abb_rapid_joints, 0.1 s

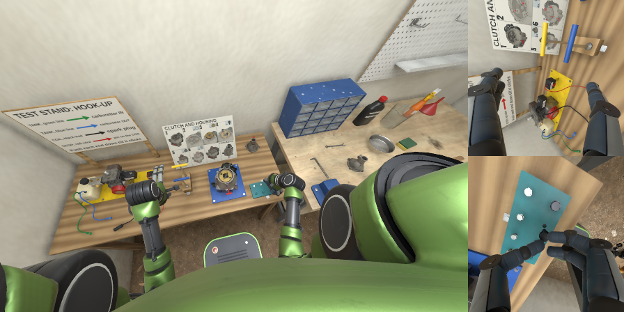R joints 26 -20 110 36 -69 116, 365 -293 885, 0 1 -100, -86 -52 -1, 3, tips 0 -11 130, 12 11 132, -12 7 130. L joints 4 -18 136 0 -109 0, 446 247 1077, 76 5 -64, -64 -4 -76, 126, tips 0 75 145, 12 -74 147, -12 -74 147. Torso joints 772. Base. Head -12 58. Camera 99 -14 1764, 52 -11 -85, -21 -98 0
T_ROB_R: MoveAbsJ [26.3,-20.1,109.5,35.8,-69.1,115.7], vmax, fine, tool0;
T_ROB_R: g_MoveTo 2.6;
T_ROB_R: Set_thumb [0.0,-10.6,129.9];
T_ROB_R: Set_index [11.5,10.8,132.0];
T_ROB_R: Set_middle [-11.5,7.5,129.8];
T_ROB_L: MoveAbsJ [4.3,-17.7,136.1,0.1,-108.5,-0.3], vmax, fine, tool0;
T_ROB_L: g_MoveTo 126.1;
T_ROB_L: Set_thumb [0.0,75.2,145.4];
T_ROB_L: Set_index [11.5,-74.1,146.5];
T_ROB_L: Set_middle [-11.5,-74.1,146.5];
Set_torso [772.2];
Set_base [0.0,0.0,0.0];
Set_head [-11.9,58.1];

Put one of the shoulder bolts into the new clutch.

T_ROB_R: MoveAbsJ [25.5,-20.1,109.9,35.4,-69.4,116.2], vmax, fine, tool0;
T_ROB_R: g_MoveTo 0.0;
T_ROB_R: Set_thumb [0.0,-6.9,128.0];
T_ROB_R: Set_index [11.5,6.2,129.7];
T_ROB_R: Set_middle [-11.5,7.6,129.7];
